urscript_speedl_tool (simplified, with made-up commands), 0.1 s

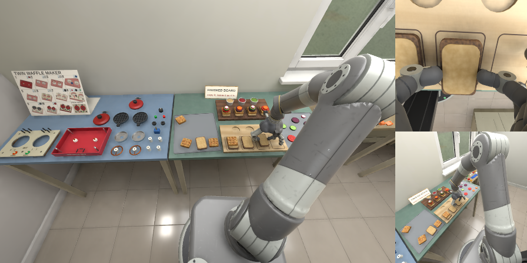R 394 727 501, 4 100 0, 100 -4 3, 45, tips 0 -37 159, 30 96 176, 0 31 160, -30 95 176. Base. Camera 778, 0 79 61, 100 0 0

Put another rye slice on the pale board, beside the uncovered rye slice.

speedl(in_tool([0.000, 0.002, 0.027, 0.00, 0.00, 0.00]), a=5)
rq_move(205)
set_thumb([0.000, 0.000, 0.000])
set_index([0.000, 0.000, 0.000])
set_middle([0.000, 0.000, 0.000])
set_ring([0.000, 0.000, 0.000])
set_base([0.000, 0.000, 0.00])
